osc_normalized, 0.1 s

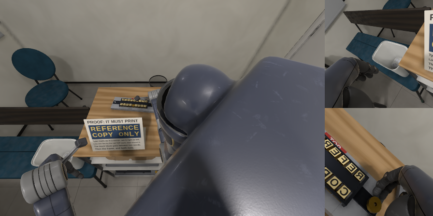R 386 -536 41, -1 0 -100, 55 -83 -1, 35, tips 15 22 124, 24 72 125, 6 72 125, -10 40 63, -22 39 57. L 429 4 230, 0 0 -100, -100 0 0, 96, tips 15 12 123, 21 -106 124, 4 -106 125, -13 -107 122, -28 -104 102. Base. Head -62 54. Camera 67 -66 772, 27 -52 -81, -88 -47 0

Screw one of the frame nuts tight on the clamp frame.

[0.001, 0.002, 0.001, -0.003, -0.001, 0.249, 0.27, 0.000, 0.000, 0.000, 0.000, 0.000, 0.000, 0.000, 0.000, 0.000, 0.000, 0.000, 0.010, -0.001, -0.001, 0.010, 0.000, 0.000, 0.000, 0.000, 0.000, 0.000, -1.00, 0.000, 0.000, 0.000, 0.000, 0.000, 0.000, 0.000, 0.000, 0.000, 0.000, 0.000, 0.000, 0.000, 0.000, 0.000, 0.000, 0.000, 0.000, 0.000, 0.000]
